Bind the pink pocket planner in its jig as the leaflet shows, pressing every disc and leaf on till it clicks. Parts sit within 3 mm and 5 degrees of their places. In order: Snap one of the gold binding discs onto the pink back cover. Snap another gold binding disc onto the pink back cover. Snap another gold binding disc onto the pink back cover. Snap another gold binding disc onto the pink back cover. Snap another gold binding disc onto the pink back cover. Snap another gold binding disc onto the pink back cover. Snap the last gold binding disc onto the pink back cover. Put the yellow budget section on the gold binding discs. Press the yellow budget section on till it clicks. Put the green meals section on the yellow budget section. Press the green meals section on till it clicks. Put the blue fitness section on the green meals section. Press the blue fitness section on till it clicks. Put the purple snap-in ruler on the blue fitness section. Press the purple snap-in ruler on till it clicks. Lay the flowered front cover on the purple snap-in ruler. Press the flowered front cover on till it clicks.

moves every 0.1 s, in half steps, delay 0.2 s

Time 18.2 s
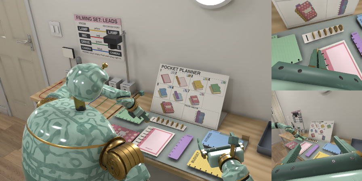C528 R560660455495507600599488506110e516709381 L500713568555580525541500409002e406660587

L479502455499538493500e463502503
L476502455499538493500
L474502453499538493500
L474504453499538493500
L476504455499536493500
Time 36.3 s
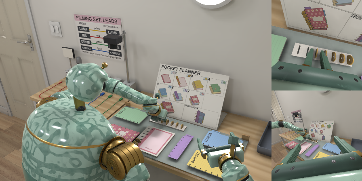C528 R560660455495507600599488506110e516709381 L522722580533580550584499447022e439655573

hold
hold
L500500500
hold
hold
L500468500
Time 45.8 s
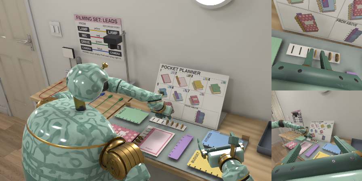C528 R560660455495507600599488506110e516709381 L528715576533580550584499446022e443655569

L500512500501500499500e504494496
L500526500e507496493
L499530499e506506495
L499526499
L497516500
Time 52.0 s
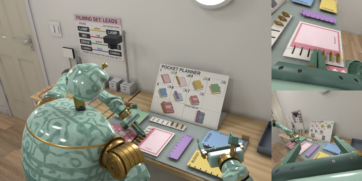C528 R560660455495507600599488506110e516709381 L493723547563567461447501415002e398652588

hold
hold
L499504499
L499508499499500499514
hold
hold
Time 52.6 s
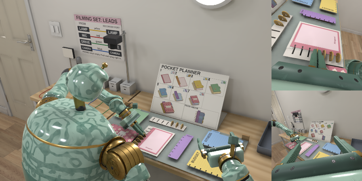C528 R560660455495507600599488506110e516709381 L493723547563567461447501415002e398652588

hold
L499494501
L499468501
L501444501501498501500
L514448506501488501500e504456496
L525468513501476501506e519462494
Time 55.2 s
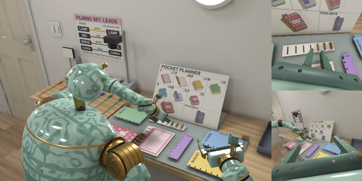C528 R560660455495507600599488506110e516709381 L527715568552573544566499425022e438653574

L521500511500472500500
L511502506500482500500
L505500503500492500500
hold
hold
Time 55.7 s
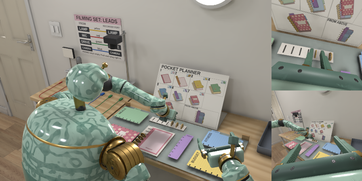C528 R560660455495507600599488506110e516709381 L534715572537574556584499446022e450652563

hold
L499510501493500507500
L500522500485500510500
L499530499488500508500
L499530499
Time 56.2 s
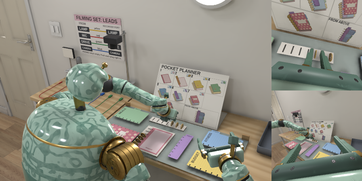C528 R560660455495507600599488506110e516709381 L534717572534577553585499447022e450652563

L499518499
L499508499
hold
hold
L500498500500500500478
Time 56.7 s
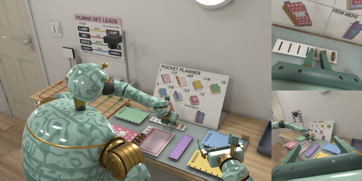C528 R560660455495507600599488506110e516709381 L534722571532580550585499447022e450656562

hold
hold
hold
hold
hold
L499468499
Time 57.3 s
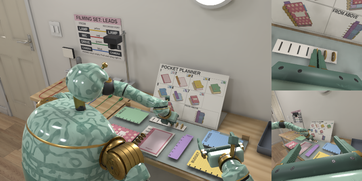C528 R560660455495507600599488506110e516709381 L534722572532580550585499447002e450656562

L497440500501502499500
L489446497501514499500
L479470495501524499500
L474488491503532497500
L474498489503536497500
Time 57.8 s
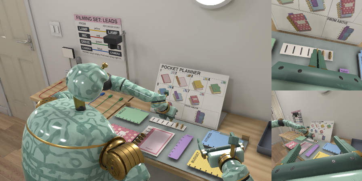C528 R560660455495506600599488506110e516709381 L533713571537579549581499441002e448651565

L471502486502536496500
L470504487502536496500
L470504487503538497500
L470504487502538496500
L470506487502536496500
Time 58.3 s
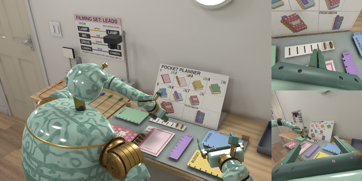C528 R560660455495507600599488506110e516709381 L525713568553577536557500418002e435650575

L470506487500536497500
L468504485500536497500e452502521
L467504484500536494500e446500521
L468502485500536494500
L468504485499538496500
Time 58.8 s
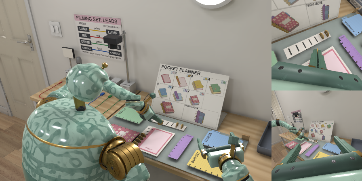C528 R560660455495507600599488506110e516709381 L517714564565574517525500403002e421651583

L467506484499538496500
L467504484499536496500
L467504484499536496500
L466504482499538496500e477472501
L464504484499538496500e482468500
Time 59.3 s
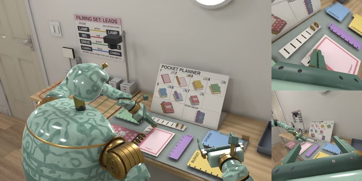C528 R560660455495507600599488506110e516709381 L508716559570571493491500400002e408651587

L464504487499536496500e477482501
L465506485499536496500e474506504
L467502484499536496500e470528505
L474502486497528497500
L481500490499520499500
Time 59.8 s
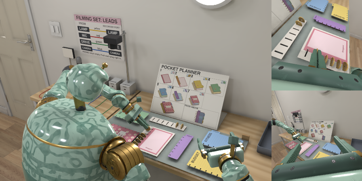C528 R560660455495507600599488506110e516709381 L499717555567568470458501409002e401647587

L490500495499510499500
hold
hold
hold
L499506499
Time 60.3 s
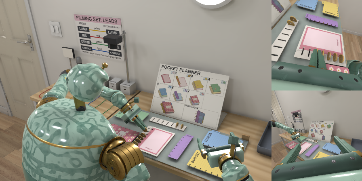C528 R560660455495507600599488506110e516709381 L496717554563567461447500415002e396654588

L497514497
L500514497
L501510499
L503506497
L506506498
L506506498
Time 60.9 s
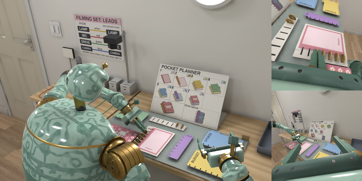C528 R560660455495507600599488506110e516709381 L496720553563567461447500415002e396655588

L503506497
L500510497
L499514499
hold
hold
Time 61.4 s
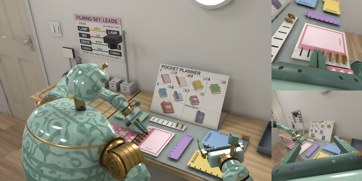C528 R560660455495507600599488506110e516709381 L497722553563567461447500415002e398656588

hold
hold
L500502500
L500494500
hold
hold
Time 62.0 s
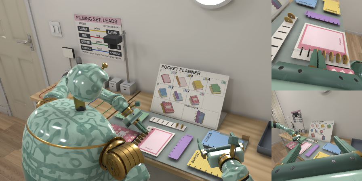C528 R560660455495507600599488506110e516709381 L497723553563567461447501415002e398657588

hold
hold
L499502499
L497506500500500500514
hold
hold
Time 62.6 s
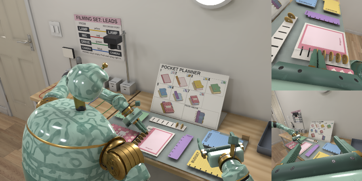C528 R560660455495507600599488506110e516709381 L497722553563567461447501415002e398656588

hold
L500496500
L500470500
L503444500500498500500
L514448504501488501500
L525468507501476501506
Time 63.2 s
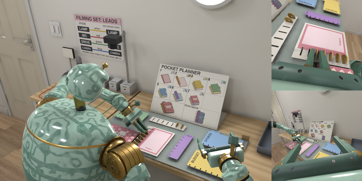C528 R560660455495507600599488506110e516709381 L497720553563567461447500415016e397655588

L533486510501470501500e543444488
L535496509500466503500e542468490
L536500511500464503500e527510497
L538502512501464501500e524534500
L540502515501462501500
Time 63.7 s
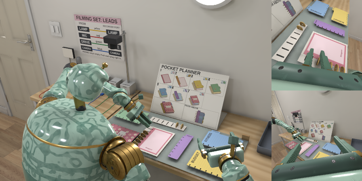C528 R560660455495507600599488506110e516709381 L504713555569568476466500406022e404643586

L540500515500460503500
L536500513500460503500
L536502513501462501500
L536502513501462501500
L535502512500462503500e553504482
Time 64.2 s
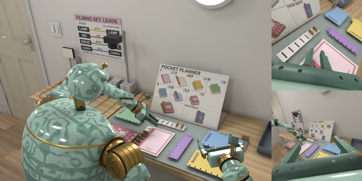C528 R560660455495507600599488506110e516709381 L514713558571570500500500400022e412651585

L533502510500462503500e554498479
L533504510500462503500e560500474
L532502512500462503500
L532502512500462503500
L533502510499462501500
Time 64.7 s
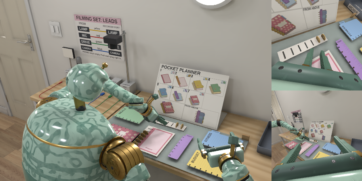C528 R560660455495507600599488506110e516709381 L524714562566571524535500406022e427653580

L532502509499464501500
L531502510498464504500
L531502510498464504500e558492451
L531502507499462501500e557484444
L531500507500464500500
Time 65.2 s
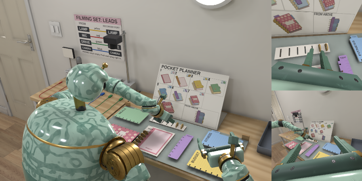C528 R560660455495507600599488506110e516709381 L534715566550574545567499426022e445653568

L524500506500472500500
L514502504499482501500
L505500503499490501500
hold
hold
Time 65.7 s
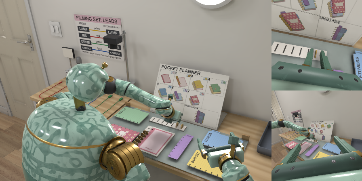C528 R560660455495507600599488506110e516709381 L540715567537574555584499445022e454653558

L500500500
hold
L499500499
L499510499
L499524501
L499530501
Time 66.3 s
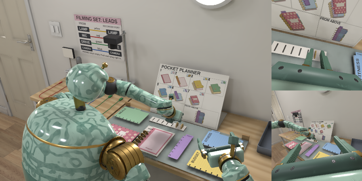C528 R560660455495507600599488506110e516709381 L540715567536575556584499446022e455653557

L499526499501500499500
L499518499
hold
L499502499
L499500499500500500478
